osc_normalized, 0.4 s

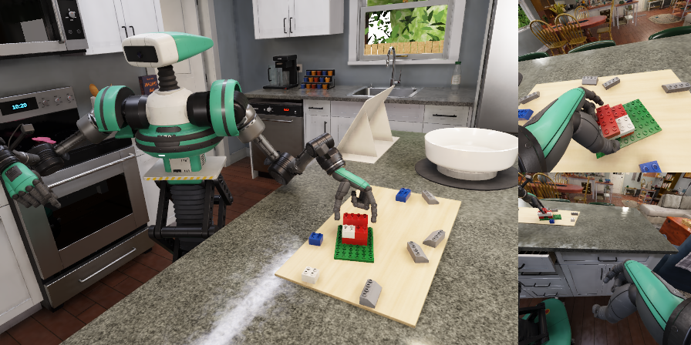R 422 -220 1077, -34 36 -87, 74 67 -1, 31, tips 15 15 124, 15 79 125, 7 44 74, -10 40 66, -21 39 60. L 359 598 990, 43 -7 -90, -15 -99 0, 53, tips 15 -1 124, 14 -94 125, 6 -43 68, -10 -41 60, -22 -41 53. Base. Camera 1230 483 1468, -92 -14 -36, -13 99 -7

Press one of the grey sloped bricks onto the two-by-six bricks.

[0.000, 0.000, 0.000, 0.000, 0.000, 0.000, 0.34, 0.000, 0.000, 0.000, 0.000, 0.000, 0.000, 0.000, 0.000, 0.000, 0.000, 0.000, 0.000, 0.000, 0.000, 0.000, 0.000, 0.000, 0.000, 0.000, 0.000, 0.000, -0.07, 0.001, -0.009, 0.003, 0.006, 0.019, 0.002, 0.000, -0.004, 0.022, 0.001, 0.001, 0.019, 0.000, 0.003, 0.017, 0.000, 0.000, 0.000]
